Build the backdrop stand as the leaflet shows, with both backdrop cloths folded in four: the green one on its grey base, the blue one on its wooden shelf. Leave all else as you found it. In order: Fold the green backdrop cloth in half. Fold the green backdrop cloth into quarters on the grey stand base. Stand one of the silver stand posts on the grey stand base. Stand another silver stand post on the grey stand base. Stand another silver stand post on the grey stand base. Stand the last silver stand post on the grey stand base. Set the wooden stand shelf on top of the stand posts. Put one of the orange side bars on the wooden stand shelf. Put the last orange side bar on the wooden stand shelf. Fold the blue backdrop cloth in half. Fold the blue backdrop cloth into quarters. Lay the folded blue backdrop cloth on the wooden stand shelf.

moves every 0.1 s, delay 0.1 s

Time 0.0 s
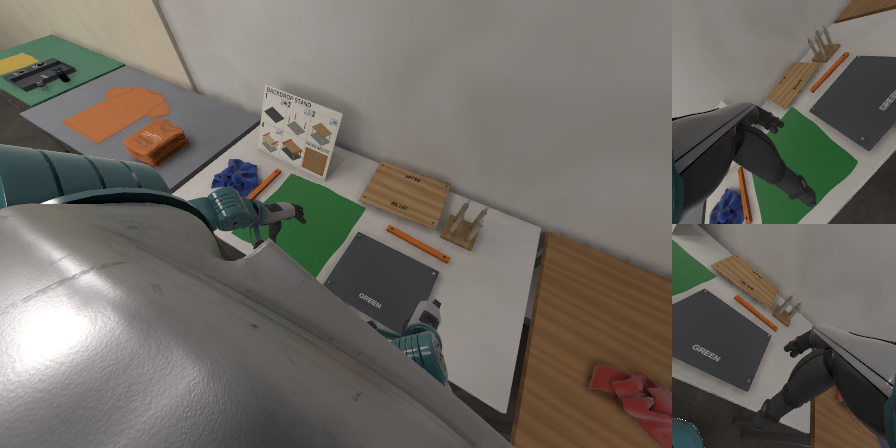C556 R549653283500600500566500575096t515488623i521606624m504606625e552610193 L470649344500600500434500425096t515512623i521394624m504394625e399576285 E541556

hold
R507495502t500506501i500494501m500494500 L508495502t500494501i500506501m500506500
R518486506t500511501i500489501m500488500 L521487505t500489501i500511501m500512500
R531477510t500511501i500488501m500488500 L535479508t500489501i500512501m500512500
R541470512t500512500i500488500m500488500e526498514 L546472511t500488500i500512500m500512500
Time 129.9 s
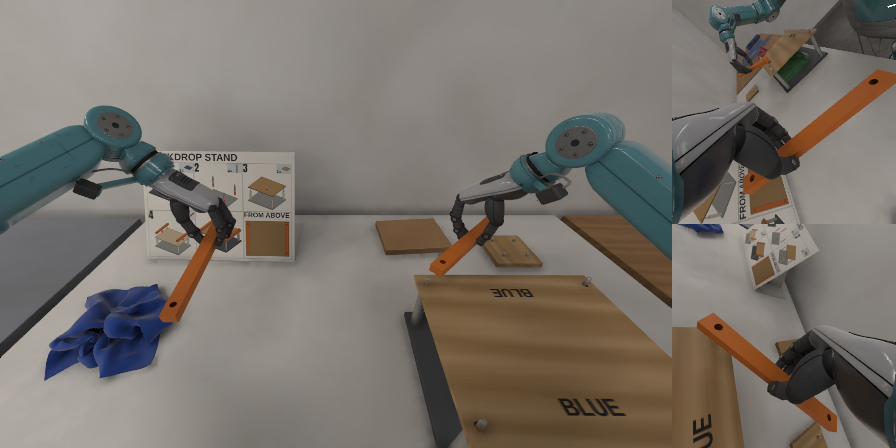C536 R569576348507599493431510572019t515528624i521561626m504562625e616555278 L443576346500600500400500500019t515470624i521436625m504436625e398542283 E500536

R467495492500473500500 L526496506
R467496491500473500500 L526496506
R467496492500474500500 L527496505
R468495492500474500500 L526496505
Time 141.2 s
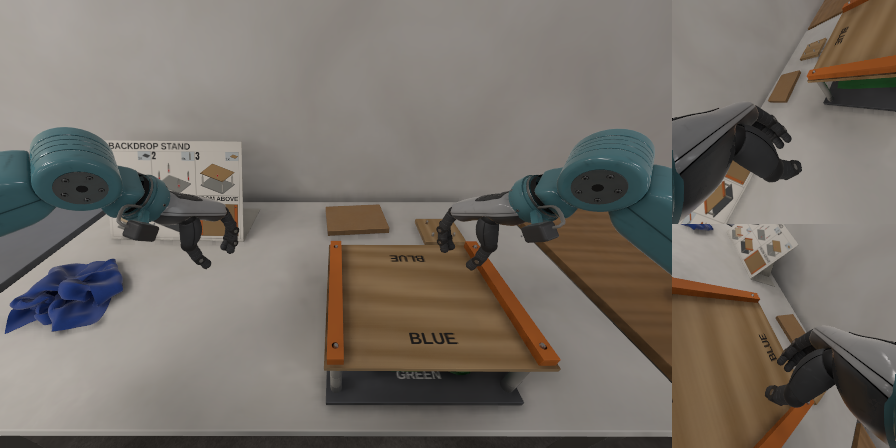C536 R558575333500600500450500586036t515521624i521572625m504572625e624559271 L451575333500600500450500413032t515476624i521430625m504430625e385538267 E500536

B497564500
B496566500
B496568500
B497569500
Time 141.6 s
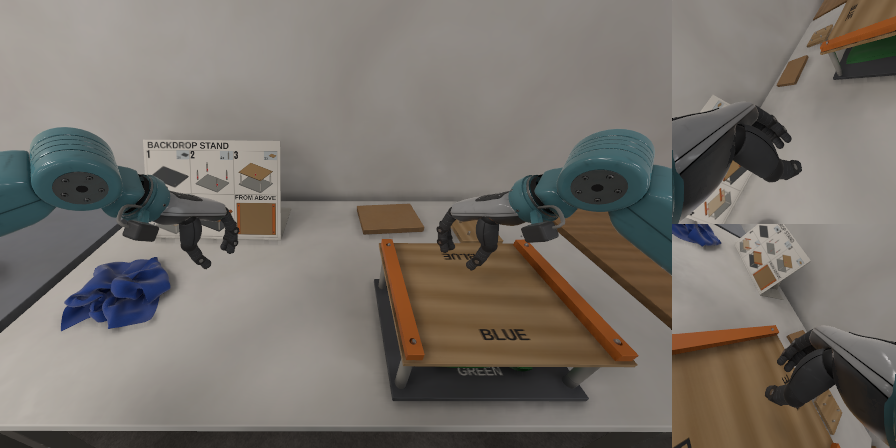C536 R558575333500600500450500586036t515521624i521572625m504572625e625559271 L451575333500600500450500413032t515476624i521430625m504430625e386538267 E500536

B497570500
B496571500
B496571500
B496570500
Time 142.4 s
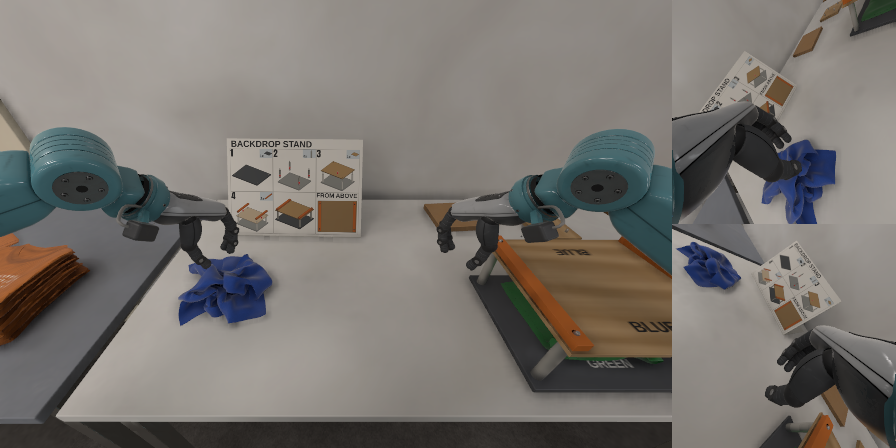C536 R558575333500600500450500586036t515521624i521572625m504572625e625559271 L451575333500600500450500413032t515476624i521430625m504430625e386538267 E500536

B497558500
B497554500
B497550500
B498546500
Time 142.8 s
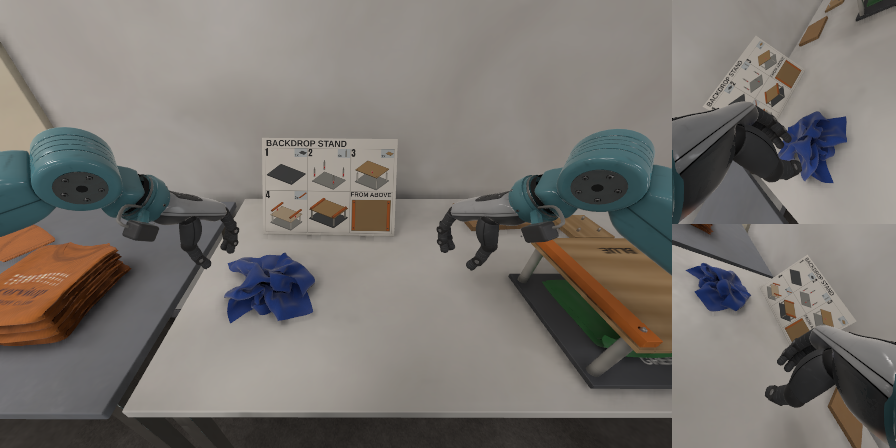C536 R558575333500600500450500586036t515521624i521572625m504572625e624559271 L451575333500600500450500413032t515476624i521430625m504430625e385538267 E500536

B498542500
B498536500
B498531500
B499525500
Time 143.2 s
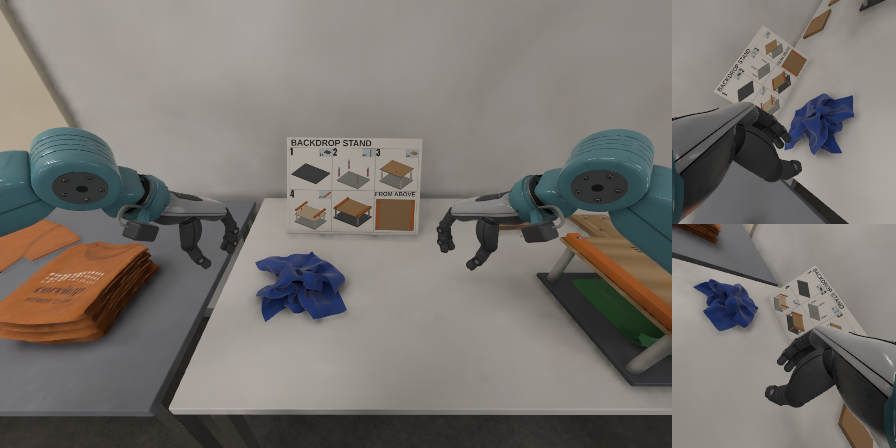C536 R559575333500600500450500586036t515521624i521572625m504572625e623559271 L451575333500600500450500413032t515476624i521430625m504430625e384538267 E500536

B499519500
B499513500
B500507500
hold
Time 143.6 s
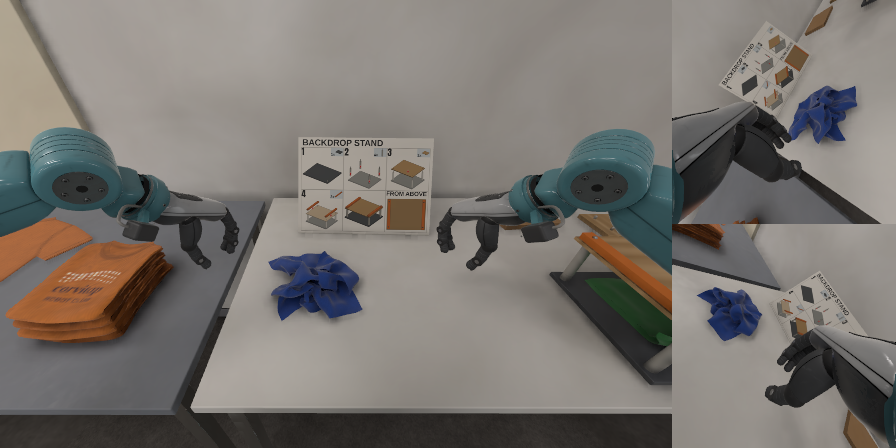C536 R559575333500600500450500586036t515521624i521572625m504572625e622559271 L451575333500600500450500413032t515476624i521430625m504430625e383538267 E500536

hold
hold
hold
hold
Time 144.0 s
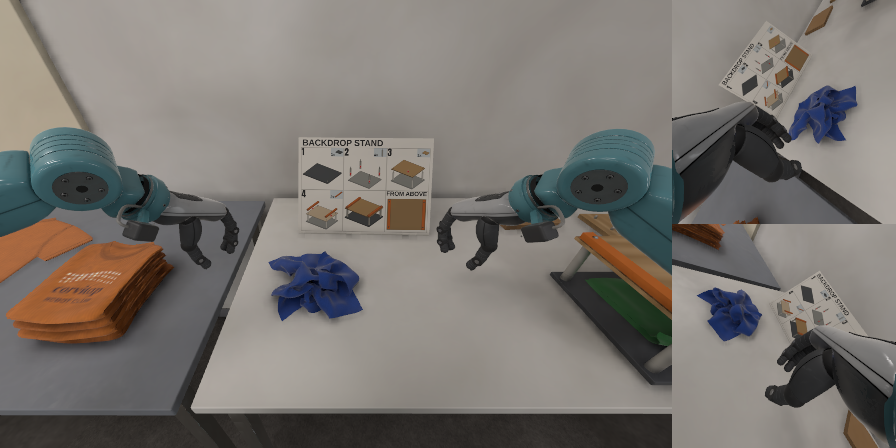C536 R558575333500600500450499586036t515521624i521572625m504572625e621559271 L451575333500600500450500413032t515476624i521430625m504430625e382538267 E500536

hold
R490507502503502501500t500498500i500502500m500503500 L505507501503497499500t501502500i500497500m500498500
R479515505506505502500t500492500i500508500m500508500 L511516503506493499500t501508500i500492500m500493500
R469523508508507503500t500491500i500509500m500509500 L516524504508490498500t500511500i500489500m500489500
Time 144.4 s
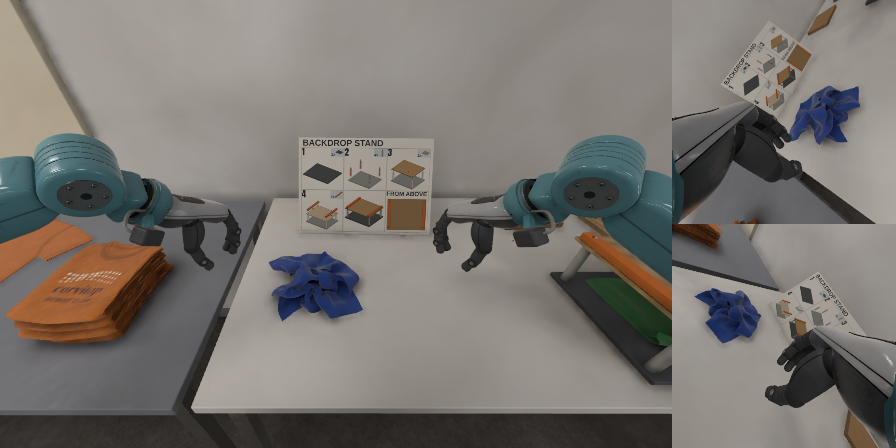C536 R556577334499600503452497587038t515520624i521573625m504573626e621560271 L452577333500600503453503412034t515477624i521429625m504429625e382539267 E500536

R463528510510508504500 L520527505511488497500t500509500
R460530510511508504500 L521530505512487497500
R459530510511509504500 L523530505512487497500
R458531510512509504500 L523531505512486497500
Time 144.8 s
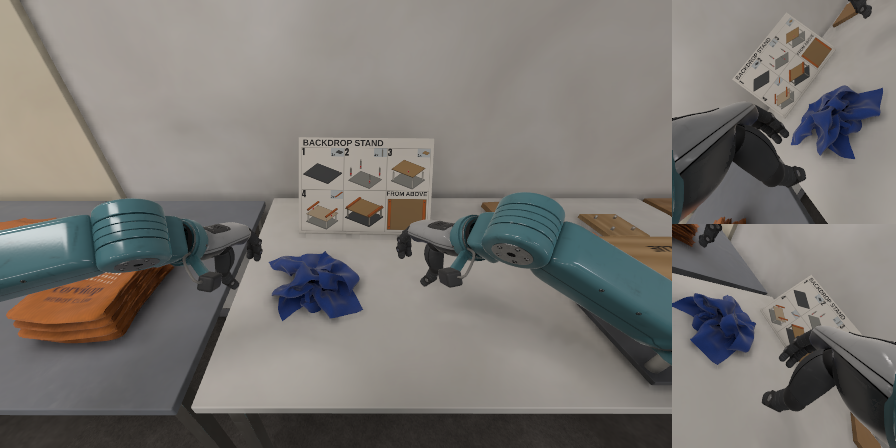C536 R540588338495598518463482591054t515512624i521581625m504581626e613569275 L461589336502598518470518406053t515487624i521419625m504419625e385545271 E500536

R458531511512509504500 L523530506512486496500
R459531510512509504500 L522530506512487496500e525530516
R461530510511508504500 L521529505512487497500
R466526508509507504500 L519524504511489498500
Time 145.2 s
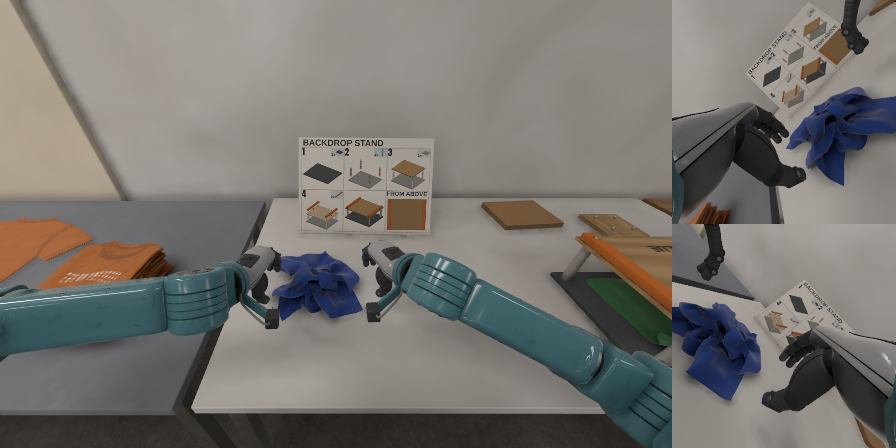C536 R522601343492594534477465591054t515512624i521581625m504581626e599583277 L470602339502594535490535407054t515488624i521419625m504418625e395558278 E500536

R474520506507506503500 L514519503508492498500
R486511503505503501500 L507511502504496499500
hold
R500501501 L501500500
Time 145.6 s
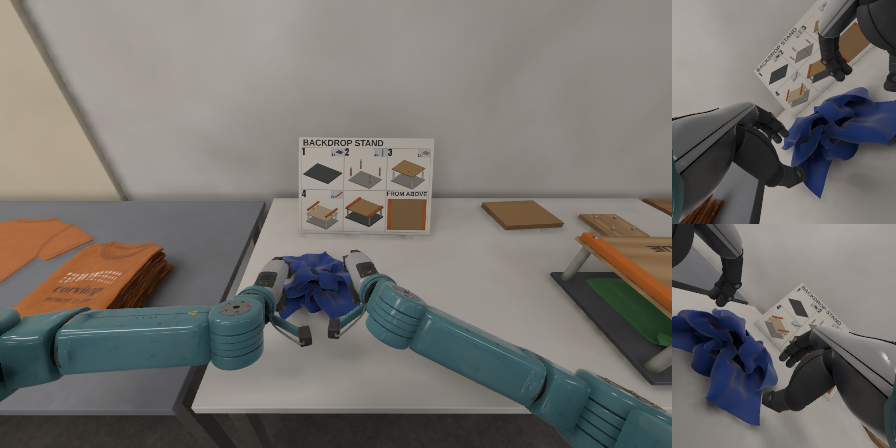C536 R513608346492590543484456588054t515512624i521581625m504581626e587592276 L475608341500590544500544410054t515488624i521419625m504418625e403568282 E500536

L500500500500500500500
R500502501 L500501501
R500509503e500500500 L499509505
R500518506e499502499 L500517509
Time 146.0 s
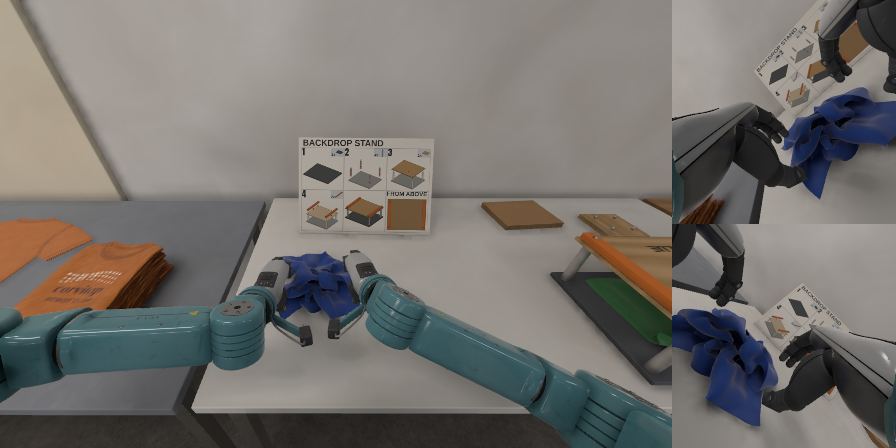C536 R513609346492590543484456588054t515512624i521581625m504581626e587592276 L475609341500590544500544410054t515488624i521419625m504418625e404568282 E500536

R501520508500501500500e498504498 L500520510
R500518506 L500518508501500500500
R500514504 L500513504
R500510502 L500509502
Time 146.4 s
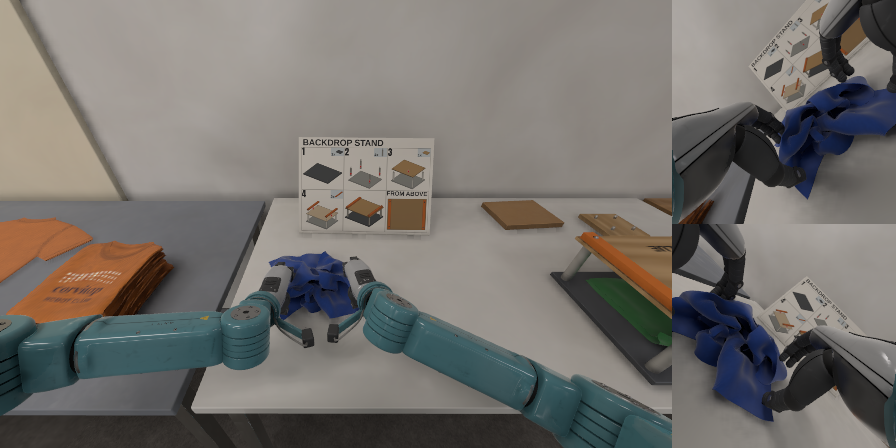C536 R513617349492590543485456589054t515512624i521581625m504581626e586593275 L475616345500590544500544410054t515488624i521419625m504418625e405571281 E500536

L500505501
R500504500
hold
hold
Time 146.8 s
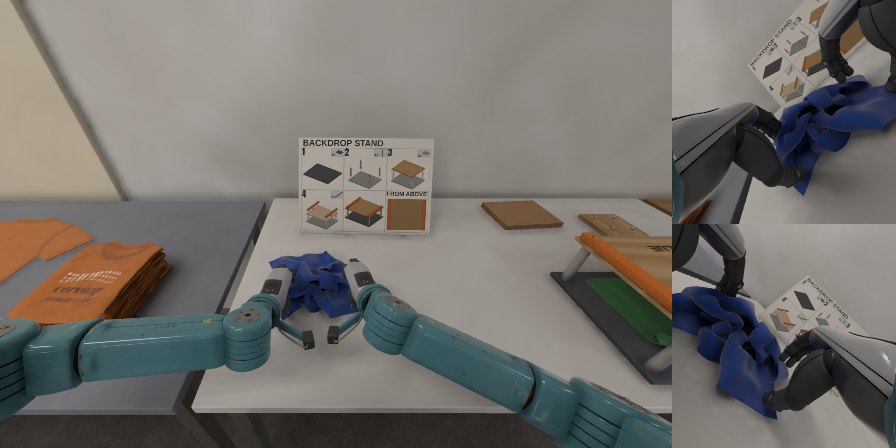C536 R513618350492590543485456588053t515514624i521581625m504581626e586594275 L475618345500590544500544410053t515486624i521419625m504418625e406572281 E500536

Rt500497500 Lt500502500
R501503499 L499502500
R506503494500498500500 L498502495500504500500t501503500e494496498
R512503487500496500500t501496501 L497502489500508500500e487493494
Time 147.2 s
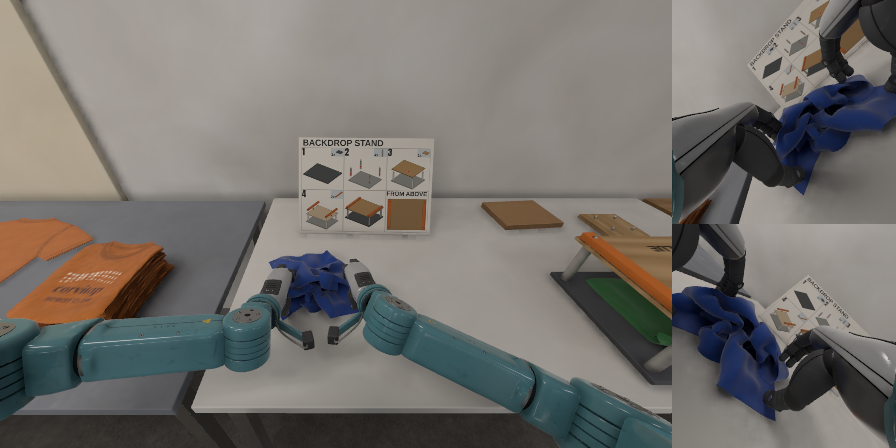C536 R513618349492590543484456588052t515515624i521581625m504581626e586594274 L475618344500590544500544410052t515486624i521419625m504418625e406572281 E500536

R518502480500494500500t500495501 L496502482500511500500
R521502476499493499500t500494501 L496502478500514500500t500505500
R523503474499492499500t499494500 L496502477500515500500
R524503473500492500500t499493500 L496502476499515500500t499505501
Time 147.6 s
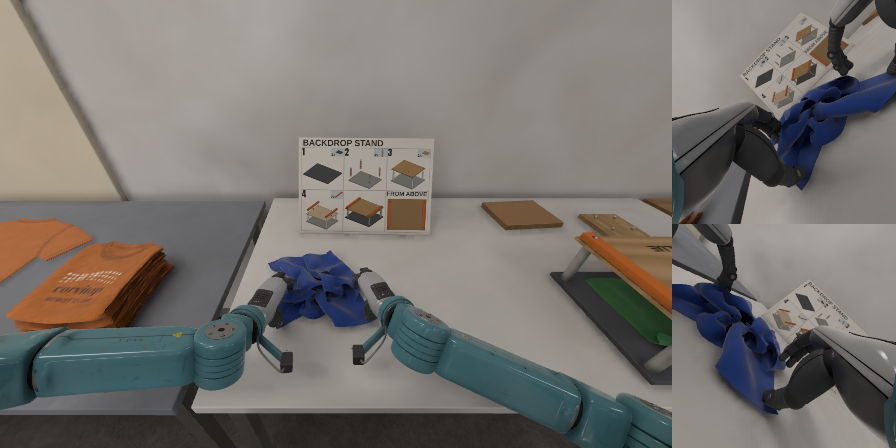C536 R520618341488590542476456587052t516515625i521581625m504581626e597593270 L474618337508590544484544412052t516486624i521419625m504418625e398569277 E500536

R524503473500492500500e537487479 L496502476499516501500t499506501
R524503473499492500500t499492500 L496502476499516501500
R523503474499492500500 L496503476499516500500
R523503474499492500500t498492500 L496503475500515499500t500507500e481489481
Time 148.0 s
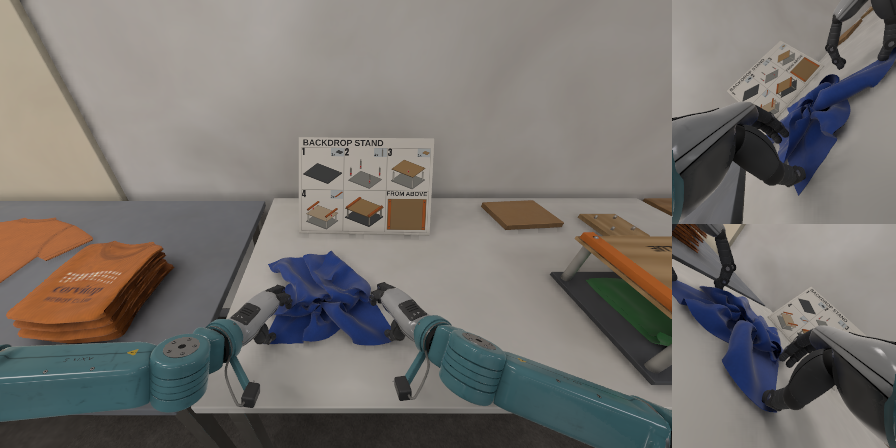C536 R530618329483590540466456583053t516514624i521581625m504581626e612588261 L473618327517590540464544417052t515486625i521419625m504418625e389566269 E500536

R523503473499492499500 L495503475500515500500t500507500
R522503474500493499500 L496503477499515500500t500508500
R519503478500494500500t499493500 L497503481499513500500
R515503484499495500500 L498503486499509500500
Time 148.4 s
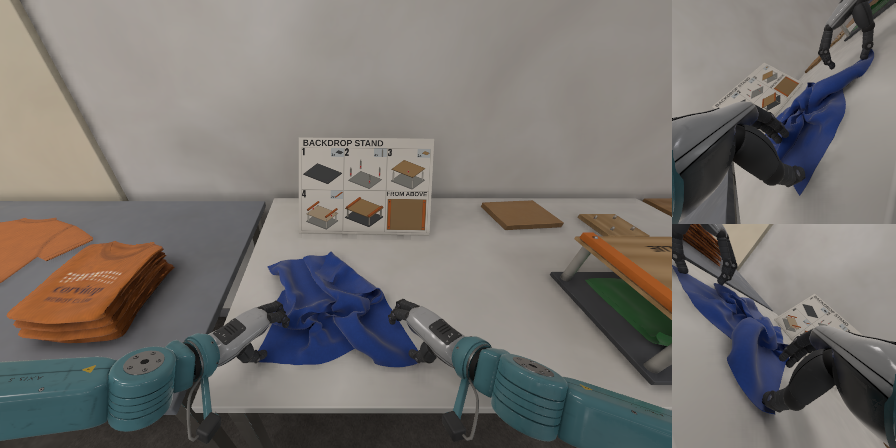C536 R539618319480590539457456579054t515513624i521581625m504581626e624579251 L472618317525590536447544427052t515486625i521419625m504418625e382561262 E500536

R508503492499497500500 L498503492499505500500t500509499
R503503497 Lt501509499
Rt500492500
Lt501509500
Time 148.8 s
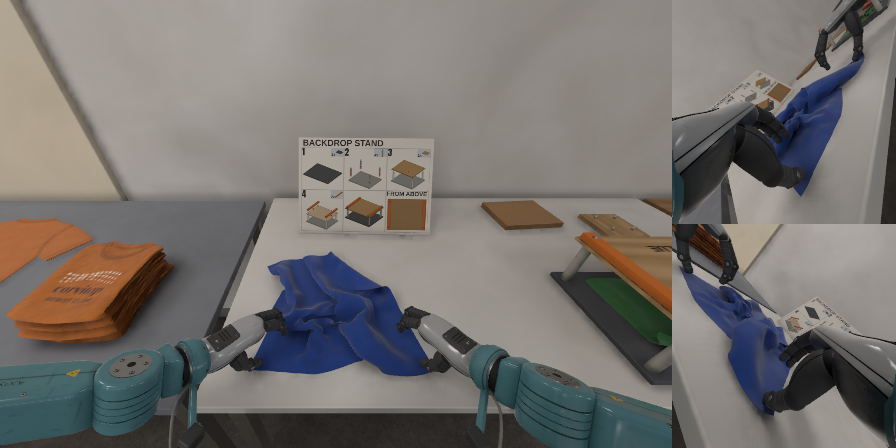C536 R542618315478590537454457578054t514513624i521581625m504581626e629575247 L472618315528590533443543430053t515487624i521419625m504418625e380559259 E500536

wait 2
R501498500 L500497500500500500500
R500490500499499499500 L500489500500501500500
R498489502496494496500 L502489500496506504500
R495494504491488492500t501503500 L506494500491513510500t500496500
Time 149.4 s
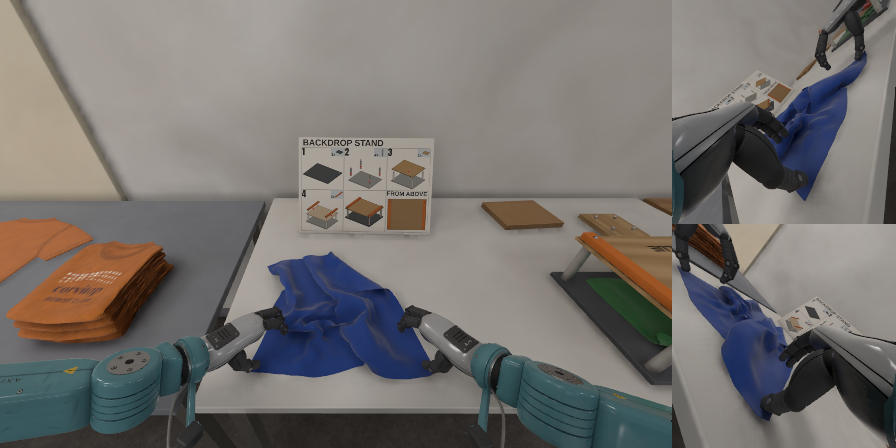C536 R542616315478591536454458578060t515506624i521581625m504581626e629573247 L472616314528590533442543431061t515494624i521419625m504418625e379558259 E500536

R493501506486484489500t501506500 L509501502488518514500t500493500
R492505506483482487500 L509505503486519516500
R493510504483485486500t500504500 L506510503486514517500
R494515503485491487500 L504514503488508517500e541462536
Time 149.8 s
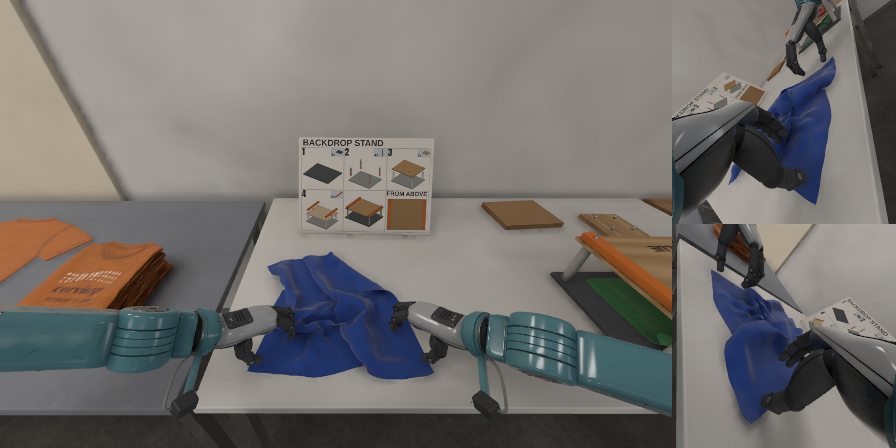C536 R540616317488598515433480571056t515510624i521581625m504582626e627566259 L475616314516598513421520442056t515490624i521419625m504418625e386541273 E500536

R496515501490496491500 L503515502492503511500e528488522
R498512500 L502512500496501505500e510503509
R500507500499500498500 L500507499
hold
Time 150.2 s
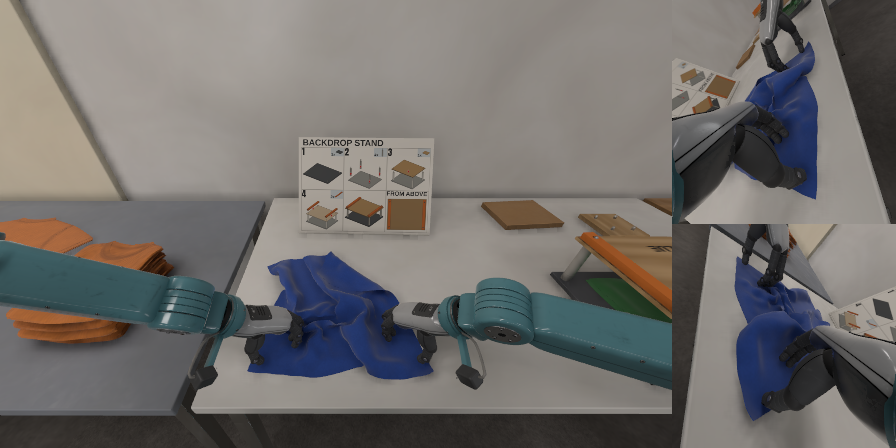C536 R538621317500600500425500567055t515511624i521581625m504581625e621566268 L475621315500600500415500447055t516488624i521419625m504419625e398532283 E500536

hold
Rt500501500
Ri500499500m500499500 Lt499499500i500501500m501501500
Rt500505500i500495500m500495500 Lt500495500i500505500m500505500
hold
Ri500495500m500495500 L500505499t500495500i500505500
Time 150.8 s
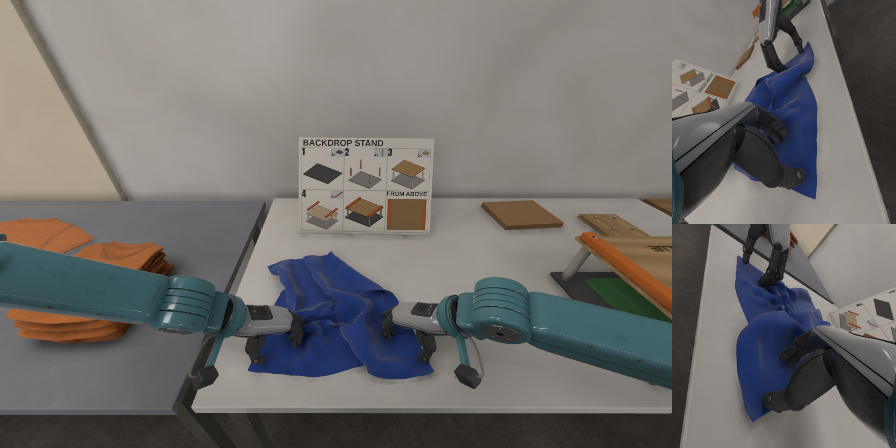C536 R538621317501600500425501567053t515512624i521581625m504580625e621566269 L475621315500600500415500447053t515488624i521420625m504420625e398533283 E500536

R500506499t500505500i500495500m500496500 Lt500496500i500505500m500504500
Ri500495500m500496500 Lt500496500m500504500
R501505499m500496500 Lt500496500i500504500m500504500
Rt501505500i500495500m500496500 Lt500496500i500504500m500504500
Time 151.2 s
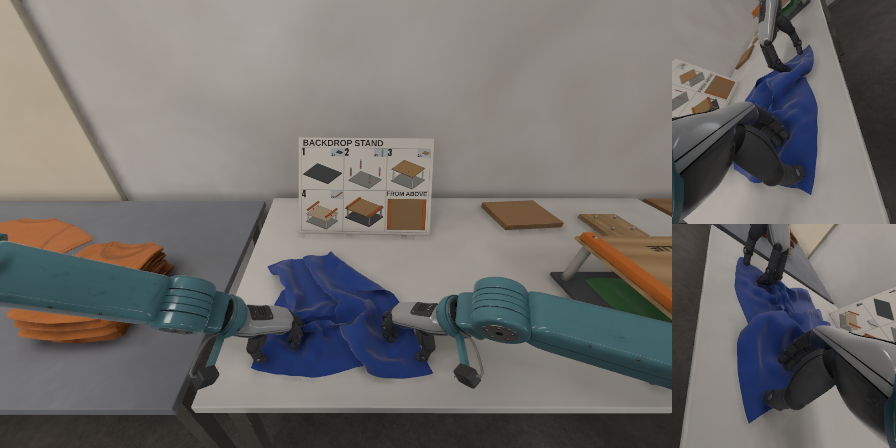C536 R538621317501600500425501567045t515515624i521576625m504574625e620566269 L475621315500600500415500447044t515484624i521424625m504425625e398533283 E500536

Rt501505500m500496500 Lt500496500i500504500m500504500
Rt500505500i500496500m500496500 Lt500496500i500504500m500504500
Rt500505500i500496500m500496500 Lt500496500i500504500m500504500
Rt500505500i500496500m500496500 Lt500496500m500504500
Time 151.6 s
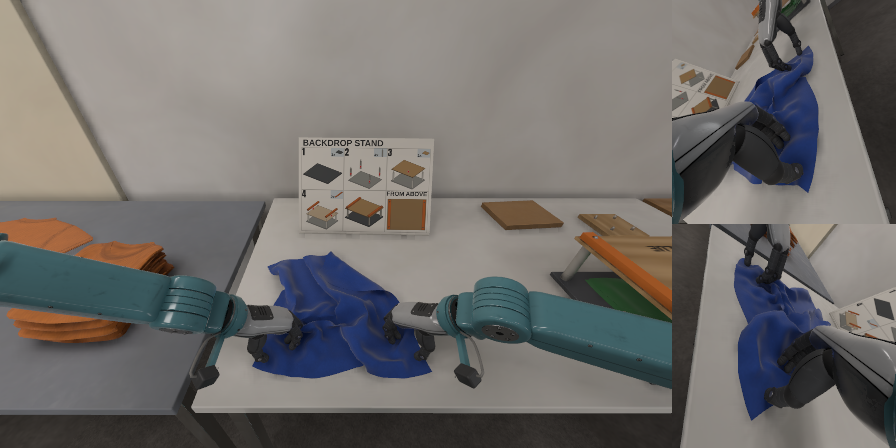C536 R538621317501600500425501567037t515519625i521572625m504569625e621566269 L476621315500600500415500447037t515481624i521427625m504430625e398533283 E500536

Rt500505500i500496500m500496500 Lt500496500i500504500m500504500
Rt500506500i500496500m500496500 Lt501496500m500504500
Rt500506500i500496500m500496500 Lt501496500i500503500m500504500
Rt501506499i500496500m500496500 Lt501496500i500503500m500504500
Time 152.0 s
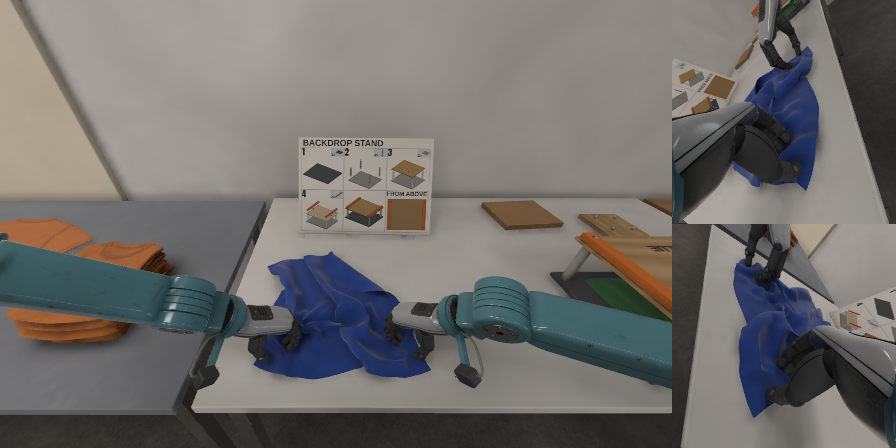C536 R538621317501600500425501567029t515522625i521568625m504564625e621566269 L475621315500600500415500447030t514478624i521431625m504435625e398533283 E500536

R500506500500500501500t501507499i500496500m500496500 Lt501495500i500503500m500504500
R500505500t501506500i500496500m500496500 Li501503500m500504500
Ri500496500m500496500 Lt500495500i501503500m500504500
Rt500504500i500496500m500495500 Lt500495500i500503500m500504500
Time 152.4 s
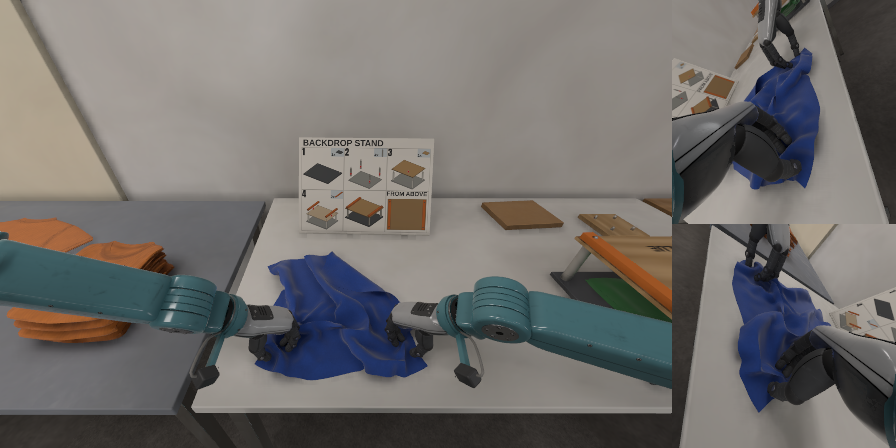C536 R538621317501600500425501566018t515528624i521563625m504560625e621566269 L475621315499600500415499447024t515475624i521434625m504439625e398532283 E500536

R500506500t500505500i500495500m500495500 L499505500t500495500i500503501m500504500
R500506500t500505500i500496500m500495500 Lt501494500i500503501m500505500
Rt500505500i500495500m500495500 Lt501494500i500504500m500505500
R501505499t500505500i500495500m500495500 Lt500494500i500505500m500505500
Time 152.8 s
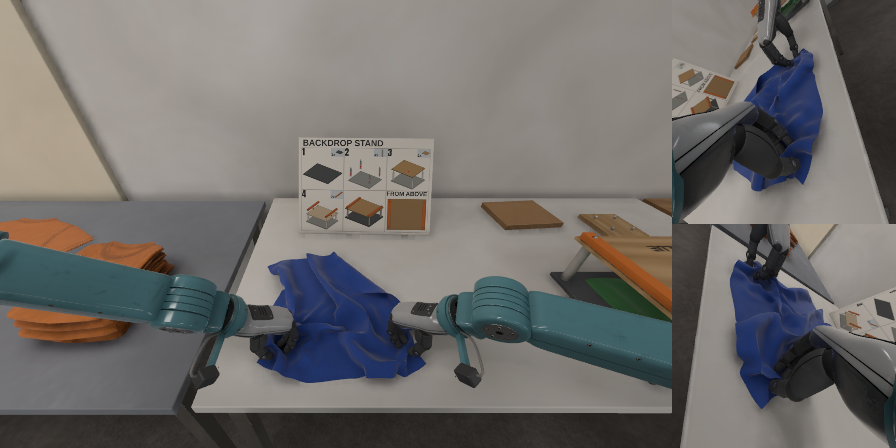C536 R538621317501600500425501566009t515532624i521558625m504554625e621566269 L475621315499600500415499447015t515471625i521438625m504444625e398532283 E500536

Rt501500500i500495500m500495500 Lt500494500i500505500m500505500
R500505500t500499500i500495500m500495500 L499505500t500494500i500505500m500505500
Ri500494500 Lt500493500i500505500m500505500
Ri500494499 Lt500493500i500505500
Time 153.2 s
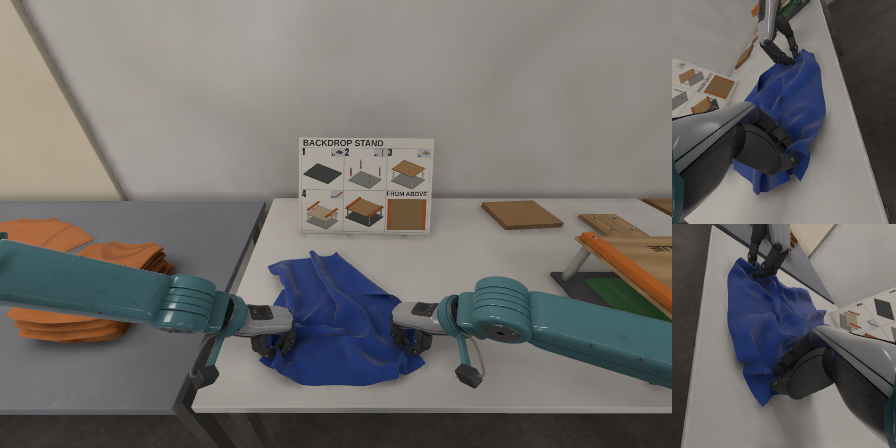C536 R538621317501600500425501566002t515533625i521553626m504548626e621566269 L475621315499600500415499447004t515466625i521444625m504450625e398532283 E500536

Rt501506499i500497499m500498499 L499505500t500492499i500505500
Rt501513497i500494497m501496498 Lt500492499i500506499
R500506500t502520494i499490496m501494497 Lt500496498i500506498
R500506500t502521493i499489495m501493496 L499504501t501489497m501503498
